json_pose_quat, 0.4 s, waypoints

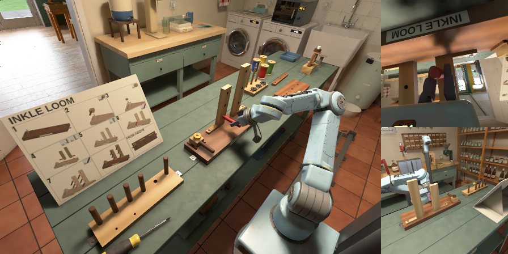R 436 -33 81, 64 0 -77, 0 100 0, 14. Camera 140 576 601, 51 -57 -65, -72 -70 5
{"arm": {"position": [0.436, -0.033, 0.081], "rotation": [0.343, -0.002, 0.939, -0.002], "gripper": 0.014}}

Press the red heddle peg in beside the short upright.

{"arm": {"position": [0.445, -0.033, 0.081], "rotation": [0.344, -0.003, 0.939, -0.001], "gripper": 0.000}}
